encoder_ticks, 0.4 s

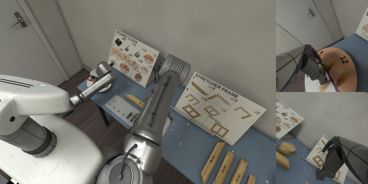R joints 101 17 -146 144 -159 114 -2, 457 -230 192, 52 -9 -85, 84 -11 53, 41, tips 12 11 130, 16 90 132, 6 47 80, -11 44 72. L joints 24 18 -20 88 -11 -115 103, 599 357 52, 1 -1 -100, -2 -100 1, 16, tips 16 -28 122, 17 -74 123, 7 -47 80, -11 -44 71. Torso joints 872. Base. Camera 65 -275 1004, 50 27 -82, 47 -88 -1
3196,2245,383,3685,240,3347,2022,41,12,11,130,16,90,132,6,47,80,-11,44,72,2317,2252,1816,3050,1923,742,3223,16,16,-28,122,17,-74,123,7,-47,80,-11,-44,71,872,0,0,2048

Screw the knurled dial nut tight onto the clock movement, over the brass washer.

3197,2245,384,3685,241,3347,2022,41,12,11,130,17,90,131,6,47,80,-11,44,72,2504,1987,2322,2735,1515,724,3400,16,16,-28,122,18,-73,123,7,-47,80,-11,-44,71,871,0,0,2048
